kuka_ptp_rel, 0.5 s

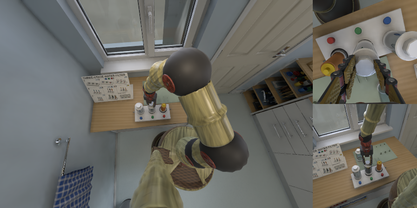R joints -45 8 43 106 0 23 -135, 340 313 221, 0 0 -100, -1 100 0, 40. Torso joints 400. Camera 29 206 1065, 35 7 -93, 20 -98 0

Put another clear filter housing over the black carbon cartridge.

PTP_REL {A1 -0.13, A2 0.05, A3 0.14, A4 -0.26, A5 -0.74, A6 0.23, A7 64.08}
GRIP(31.2)
